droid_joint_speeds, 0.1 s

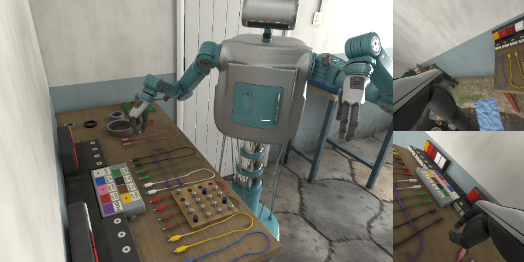R joints -26 29 44 136 39 -81 22, 302 -472 954, 7 7 -100, 88 -47 3, 3, tips 15 34 124, 16 60 125, 7 45 63. L joints 83 50 -42 113 65 -107 46, 489 265 1215, 0 0 -100, -100 0 0, 96, tips 15 12 123, 21 -106 124, 4 -106 125. Torso joints 356. Base. Camera 1286 83 1578, -84 -25 -49, -30 95 3

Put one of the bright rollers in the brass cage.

[-0.31, -0.19, 0.75, -0.08, 0.28, -0.03, -0.14, 1.00, 0.000, 0.000, 0.000, 0.000, 0.000, 0.000, 0.000, 0.000, 0.000, 0.00, 0.00, 0.00, 0.00, 0.00, 0.00, 0.00, 0.00, 0.000, 0.000, 0.000, 0.000, 0.000, 0.000, 0.000, 0.000, 0.000, 0.000, 0.000, 0.000, 0.00]
